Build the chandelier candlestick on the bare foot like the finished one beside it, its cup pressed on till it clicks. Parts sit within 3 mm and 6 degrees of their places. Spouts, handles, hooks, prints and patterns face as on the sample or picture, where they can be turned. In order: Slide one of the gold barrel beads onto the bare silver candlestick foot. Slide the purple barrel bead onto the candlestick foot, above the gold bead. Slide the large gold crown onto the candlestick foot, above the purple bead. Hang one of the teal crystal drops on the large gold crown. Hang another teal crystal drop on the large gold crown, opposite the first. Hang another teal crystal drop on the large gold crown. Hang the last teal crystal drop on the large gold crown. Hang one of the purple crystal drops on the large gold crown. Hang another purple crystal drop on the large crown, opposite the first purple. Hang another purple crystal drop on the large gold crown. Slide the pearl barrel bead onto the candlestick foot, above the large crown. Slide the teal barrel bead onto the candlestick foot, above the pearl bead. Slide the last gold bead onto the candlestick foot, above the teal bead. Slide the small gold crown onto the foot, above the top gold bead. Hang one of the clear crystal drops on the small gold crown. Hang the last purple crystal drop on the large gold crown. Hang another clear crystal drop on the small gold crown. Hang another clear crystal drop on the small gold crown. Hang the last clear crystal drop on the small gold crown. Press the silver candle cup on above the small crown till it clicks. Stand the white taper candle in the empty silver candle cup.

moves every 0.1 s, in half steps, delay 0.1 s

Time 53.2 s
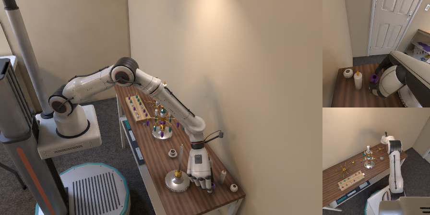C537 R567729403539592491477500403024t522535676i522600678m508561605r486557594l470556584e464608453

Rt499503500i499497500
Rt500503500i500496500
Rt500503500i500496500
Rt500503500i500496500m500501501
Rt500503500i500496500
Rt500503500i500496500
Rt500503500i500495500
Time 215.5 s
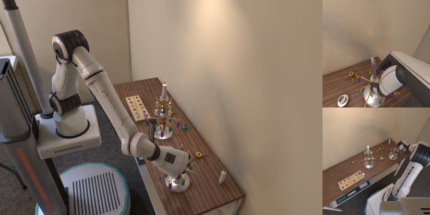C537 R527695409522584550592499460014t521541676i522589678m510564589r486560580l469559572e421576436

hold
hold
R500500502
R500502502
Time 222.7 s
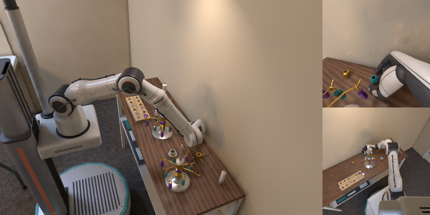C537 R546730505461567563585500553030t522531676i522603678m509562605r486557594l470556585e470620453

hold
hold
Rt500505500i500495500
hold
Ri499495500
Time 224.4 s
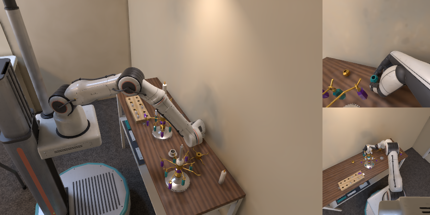C537 R546730505461567563585499553014t521540676i522589678m509562600r486557589l470556580e470620453

R498480500m500500496r500501496l500501497
R498472500m500500496r499501496l500501497
R498466500m500500496r499501496l500501497
R501458494m500500496r499501496l500501497
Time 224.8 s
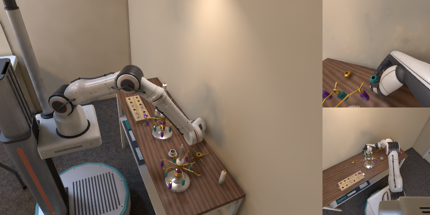C537 R546726505462567563585499552014t521540677i522588678m509563595r486558584l470558576e469617453

R504452481500502498500m500500496r500501497l500501497
R507446464500504498500
R508442447500504498500m500501497r500502498l500501499
R507438435500504500500
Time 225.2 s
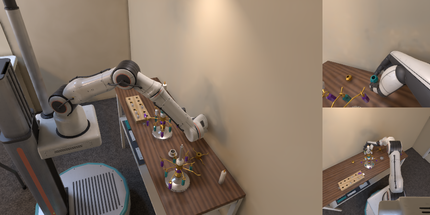C537 R547715500464568564586498550014t521540677i522588678m509563591r486559581l469559573e466611452

R505436425500504500500
R501434418500504500500
R499434414
R496432411500502502500
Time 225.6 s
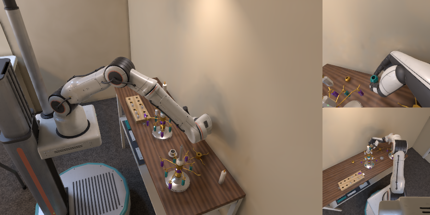C537 R548701483467568565588498547015t521540677i522588678m509564589r486560580l469560572e460605445

R493432407500502502500
R490432404500502502500
R488432404500502502500
R486434405500502502500
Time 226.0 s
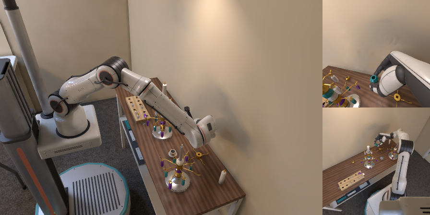C537 R547687462468568566589499545015t521540677i522588678m509564589r486560580l469560572e455601437

R483436406498502502500
R483438406498504502500
R481440406
R481446408500502502500
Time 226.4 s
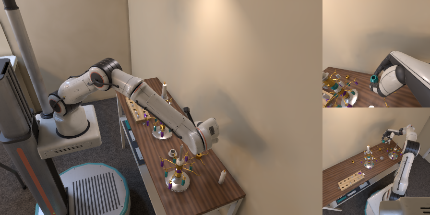C537 R544674441470568567591500541015t521540677i522588678m509564589r486560580l469560572e450599430

R479452410502502502500
R478458415502502502500
R478464421500502500500
R477472427500502500500
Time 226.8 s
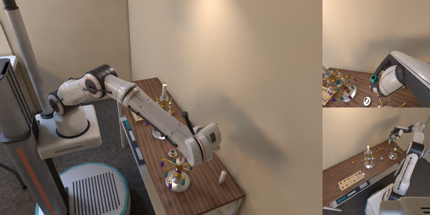C537 R540664422471568568592500539015t521540677i522588678m509564589r486560580l469560572e448602422

R476480435
R478488445500502500500
R481496459
R484500473
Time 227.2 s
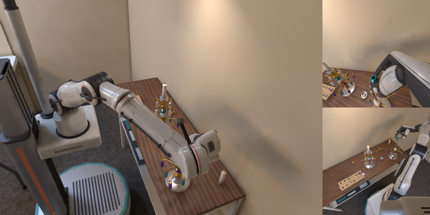C537 R536660408473568568593500537015t521540677i522588678m509564589r486560580l469560572e446606415

R489502486
R495500495
R496498499500500500500
hold
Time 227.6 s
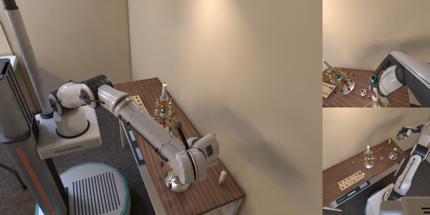C537 R534661405473568568593500537015t521540677i522588678m509564589r486560580l469560572e445607413

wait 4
R498498502
hold
R496498503
hold
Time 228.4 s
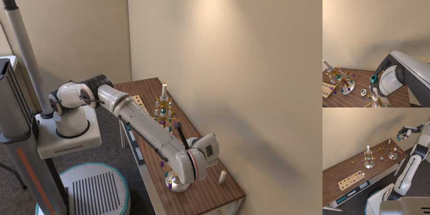C537 R534661405473568569593500537015t521540677i522588678m509564589r486560580l469560572e445607413

hold
R496498503
R493498506
R486500509
R479502515
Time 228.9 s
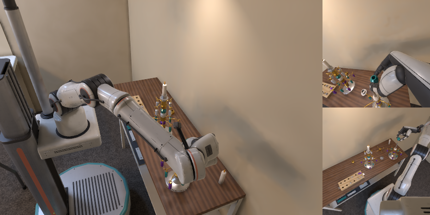C537 R534661406473568569593500537015t521540677i522588678m509564589r486560580l469560572e445606414

R473504518
R475508515
R480512512
R487518507
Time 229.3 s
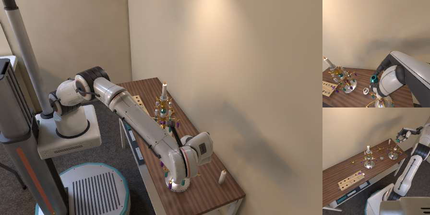C537 R529662409473568569593499537015t521540677i522588678m509564589r486560580l469560572e441600416

R495522503
R498530502
R498538502
R498546502
